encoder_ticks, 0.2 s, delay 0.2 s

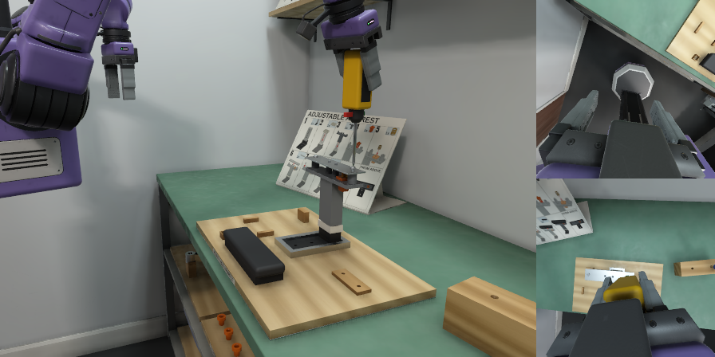R joints 166 21 -6 86 -1 -61 11, 579 -411 374, 41 -2 -91, -5 -100 0, 46. L joints 143 51 74 128 95 111 -143, 320 139 339, 0 0 -100, 0 -100 0, 94. Torso joints 705. Base. Camera -57 -896 380, 62 74 -24, 77 -64 0
3933,2292,1977,3032,2042,1349,2176,46,3678,2624,2886,3503,3132,3315,417,94,705,0,0,2048

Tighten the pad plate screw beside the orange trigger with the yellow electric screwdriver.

3925,2293,1976,3040,2035,1368,2171,33,3676,2621,2885,3500,3131,3314,417,94,705,0,0,2048
